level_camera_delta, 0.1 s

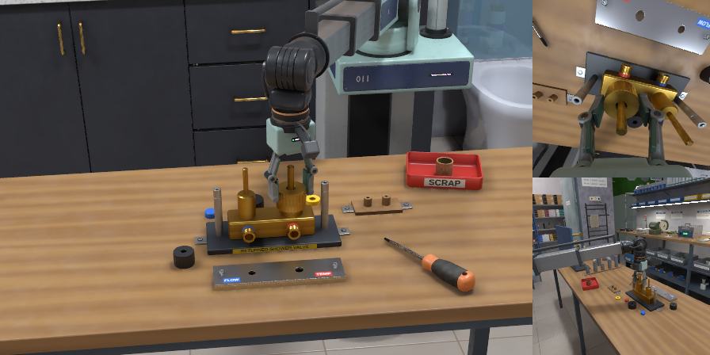R 28 702 1306, 0 100 0, -93 0 -36, 53. Base. Camera 798, -1 46 89, 100 2 0

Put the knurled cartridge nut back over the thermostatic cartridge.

R500500499500500500492 B500500500
